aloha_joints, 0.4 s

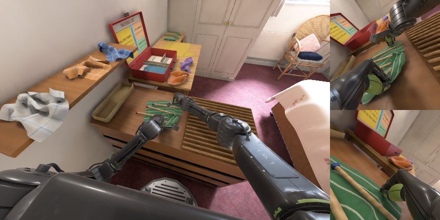R joints 65 -5 -98 31 24 -15 73, 689 68 706, 30 24 -93, 90 27 35, 0, tips 13 44 125, 21 50 125, 4 50 126, -13 47 121, -28 49 109. L joints 8 16 -34 120 -10 -84 49, 434 107 742, 12 -9 -99, -98 -19 -10, 0, tips 15 -37 125, 21 -51 126, 4 -50 125, -12 -47 122, -28 -49 109. Torso joints 352. Base. Head 12 50. Camera 97 17 1316, 63 13 -77, 21 -98 0
[0.144, 0.280, -0.591, 2.101, -0.168, -1.470, 0.860, 0.00, 0.015, -0.037, 0.125, 0.021, -0.051, 0.126, 0.004, -0.050, 0.125, -0.012, -0.047, 0.122, -0.028, -0.049, 0.109, 1.128, -0.082, -1.704, 0.537, 0.413, -0.263, 1.276, 0.00, 0.013, 0.044, 0.125, 0.021, 0.050, 0.125, 0.004, 0.050, 0.126, -0.013, 0.047, 0.121, -0.028, 0.049, 0.109, 0.352, 0.000, 0.000, 0.000, 0.208, 0.872]

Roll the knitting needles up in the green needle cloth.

[0.102, 0.305, -0.625, 2.146, -0.195, -1.456, 0.843, 0.00, 0.015, -0.046, 0.122, 0.021, -0.045, 0.124, 0.004, -0.049, 0.125, -0.012, -0.047, 0.122, -0.028, -0.049, 0.109, 1.125, -0.086, -1.705, 0.527, 0.414, -0.260, 1.275, 0.00, 0.016, 0.056, 0.121, 0.020, 0.041, 0.122, 0.004, 0.046, 0.124, -0.013, 0.047, 0.121, -0.028, 0.049, 0.109, 0.351, 0.000, 0.000, 0.000, 0.206, 0.872]
